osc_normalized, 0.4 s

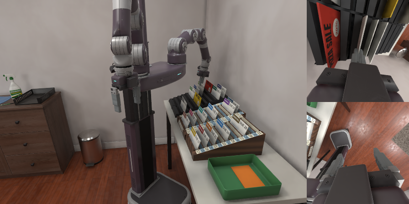R 214 -403 395, 0 0 -100, 0 -100 0, 94. L 9 650 180, -13 -13 -98, -71 -68 18, 2. Base. Camera 741 -854 671, -61 70 -37, 77 64 -5

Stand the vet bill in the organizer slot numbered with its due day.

[0.000, 0.000, 0.000, 0.000, 0.000, 0.000, -1.00, 0.196, -0.153, 0.380, 0.000, 0.000, 0.000, 1.00, 0.000, 0.000, 0.000]
